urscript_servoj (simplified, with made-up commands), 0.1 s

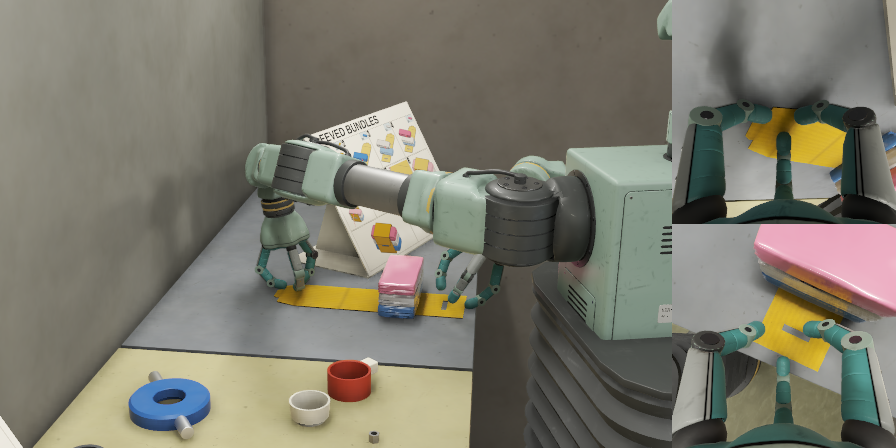R joints 80 3 -90 89 -111 67 -92, 436 200 30, -8 55 -83, 91 -30 -28, 50, tips 0 -33 146, 29 17 146, -29 16 146. L joints 94 48 -115 47 -92 95 -82, 565 480 5, -5 -17 -98, 68 -73 9, 28, tips 0 21 133, 20 -12 134, -19 -11 132. Torso joints 324. Base. Camera -1050 566 674, 94 -10 -32, -10 -99 -1
right: servoj([1.3985, 0.0572, -1.5624, 1.5611, -1.9295, 1.1612, -1.6043])
right: rq_move(165)
right: set_thumb([0.000, -0.033, 0.146])
right: set_index([0.029, 0.017, 0.146])
right: set_middle([-0.029, 0.016, 0.146])
left: servoj([1.6332, 0.8407, -2.0079, 0.8188, -1.5973, 1.6556, -1.4370])
left: rq_move(205)
left: set_thumb([0.000, 0.021, 0.133])
left: set_index([0.020, -0.012, 0.134])
left: set_middle([-0.019, -0.011, 0.132])
set_torso([0.324])
set_base([0.000, 0.000, 0.0000])

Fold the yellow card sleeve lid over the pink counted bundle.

right: servoj([1.3948, 0.0570, -1.5615, 1.5615, -1.9315, 1.1557, -1.6044])
right: rq_move(164)
right: set_middle([-0.028, 0.017, 0.146])
left: servoj([1.6740, 0.8523, -2.0157, 0.8498, -1.6073, 1.6874, -1.4309])
left: rq_move(207)
left: set_index([0.018, -0.011, 0.133])
left: set_middle([-0.018, -0.011, 0.133])
set_base([0.000, 0.000, 0.0002])
